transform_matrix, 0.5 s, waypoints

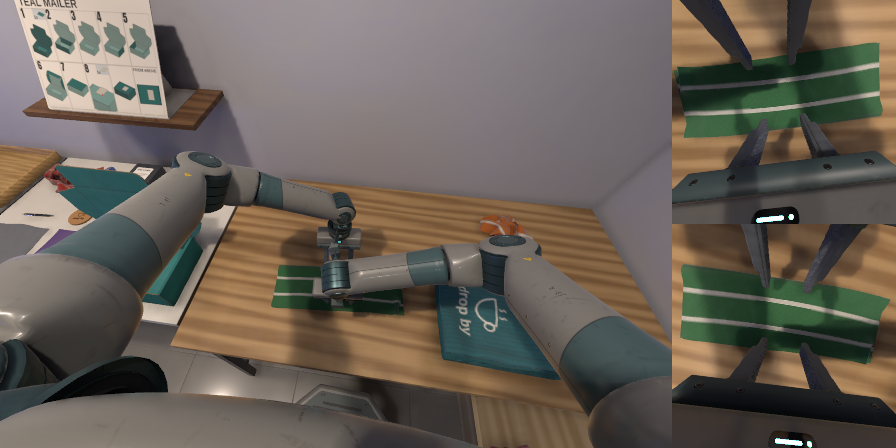R 444 60 859, 21 1 -98, 11 -99 1, 60. L 556 82 860, -13 0 -99, -13 99 1, 59. Base. Head 10 52. Camera 131 14 1651, 60 11 -79, 17 -98 0
right matrix: 0.973 0.105 0.205 0.444 0.105 -0.994 0.013 0.060 0.205 0.009 -0.979 0.859; gripper: 0.060
left matrix: -0.983 -0.128 -0.133 0.556 -0.129 0.992 -0.002 0.082 0.132 0.015 -0.991 0.860; gripper: 0.059
base: 0.000 0.000 0.000
head: 0.174 0.909

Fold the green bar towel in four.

right matrix: 0.972 0.105 0.209 0.447 0.104 -0.994 0.015 0.064 0.209 0.007 -0.978 0.815
left matrix: -0.985 -0.111 -0.129 0.559 -0.111 0.994 -0.004 0.077 0.129 0.010 -0.992 0.815
head: 0.174 0.908
